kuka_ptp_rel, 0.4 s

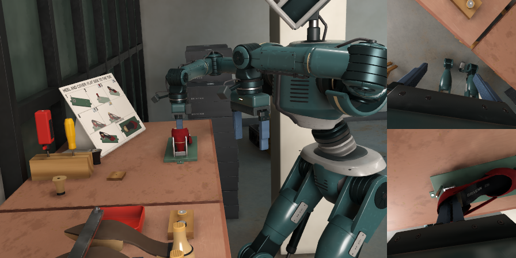R joints 83 87 -86 127 87 -88 -114, 331 -359 86, 1 0 -100, -44 -90 0, 8. L joints 111 46 -95 123 -72 91 -104, 354 153 190, -1 0 -100, 0 -100 0, 110. Torso joints 333. Base. Camera 941 1092 503, -40 -88 -25, -90 43 -5

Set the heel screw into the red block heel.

R: PTP_REL {A1 -0.46, A2 -0.23, A3 -0.26, A4 -0.26, A5 -0.47, A6 0.55, A7 -0.01}
R: GRIP(0.2)
